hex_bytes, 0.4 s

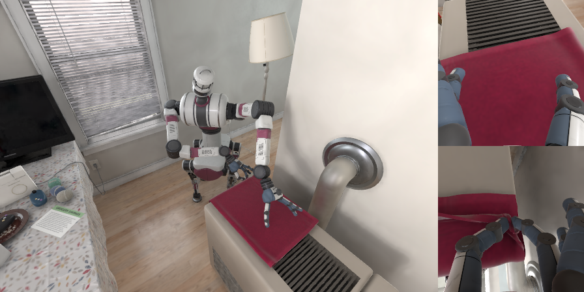R 149 943 964, 60 70 -39, 58 -5 81, 0, tips 0 -10 144, 23 77 146, 0 6 148, -23 78 145. L 268 830 581, 31 59 -75, -94 9 -33, 126, tips 0 76 145, 23 -98 133, 0 -74 146, -23 -102 129. Camera 1615, -2 57 82, 100 3 0

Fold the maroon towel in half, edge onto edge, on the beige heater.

7FF8028017FF8007FFFFF8008008008008008008008008008008008006A49147AD87A89077000080080080080080D80A800800800800800800
